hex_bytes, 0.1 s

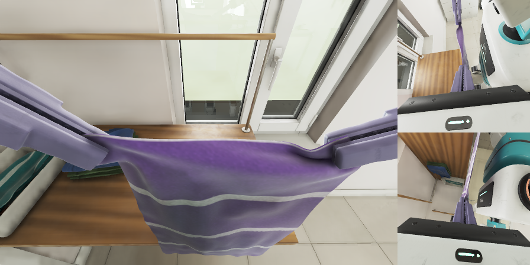R 126 95 86, -88 48 4, -2 5 -100, 2. L -90 92 84, 65 76 3, 2 2 -100, 2. Base. Head 0 42. Camera 469, 0 67 74, 100 0 0

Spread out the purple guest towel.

87A75584C80980386CFFF7AC75986C8097D07F7F9D800800800800800
